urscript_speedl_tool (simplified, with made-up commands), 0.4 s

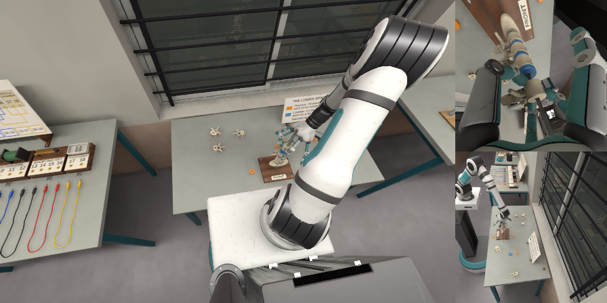R 267 750 427, -50 82 -27, -72 -57 -39, 39, tips 0 -23 130, 93 -30 143, 17 26 135, -16 25 134, -93 -30 143. Base. Camera 981, 0 88 48, 100 0 0

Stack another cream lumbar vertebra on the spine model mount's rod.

speedl(in_tool([-0.001, -0.012, 0.017, 0.00, 0.00, 0.00]), a=5)
rq_move(216)
set_thumb([0.000, -0.003, 0.001])
set_index([0.000, 0.000, 0.000])
set_middle([0.002, 0.007, 0.004])
set_ring([-0.004, 0.007, 0.006])
set_little([0.000, 0.000, 0.000])
set_base([0.000, 0.000, 0.000])
